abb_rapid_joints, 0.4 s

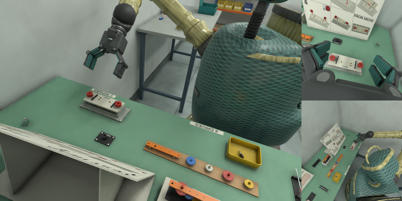R joints 128 42 73 127 95 37 31, 613 66 990, 37 65 -67, 87 -49 1, 112. Torso joints 407. Camera 514 632 1329, -11 -76 -64, -99 10 6
MoveAbsJ [127.5,42.1,73.2,126.8,94.8,37.5,30.5], vmax, fine, tool0;
g_MoveTo 111.8;
Set_torso [406.9];

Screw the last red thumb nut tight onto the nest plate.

Stop;
